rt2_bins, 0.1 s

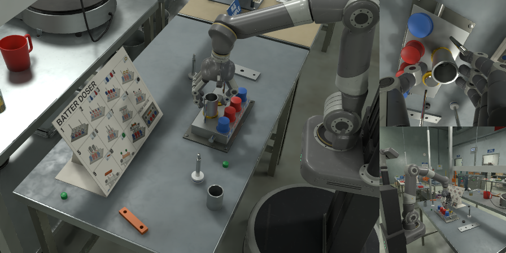R 501 5 943, 8 1 -100, 99 15 8, 61, tips 0 -42 176, 30 39 178, 0 42 178, -30 39 178. Base. Camera 352 1274 2017, 13 -71 -69, -98 -20 3

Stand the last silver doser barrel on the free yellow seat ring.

0 128 128 133 128 128 128 154 128 128 128 128 128 128 128 128 128 128 128 128 128 128 128
